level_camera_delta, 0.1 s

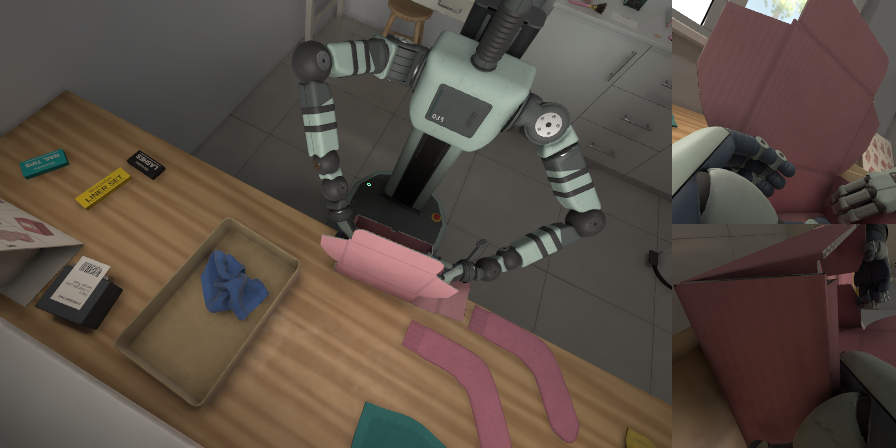R 121 893 358, -28 83 -48, 89 4 -46, 27, tips 12 19 104, 17 59 105, 3 59 105, -10 59 102. L 330 843 318, -87 11 48, 49 25 84, 40, tips 18 -14 104, 18 -67 105, 4 -67 105, -8 -68 102. Base. Camera 1664, 10 89 45, 99 -11 0

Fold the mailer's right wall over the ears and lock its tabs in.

R500502498499500500487t500506500i500494500m500495500r500495500 L500510500503500499502t495501500i500500500m500500500r497500500 B500500500
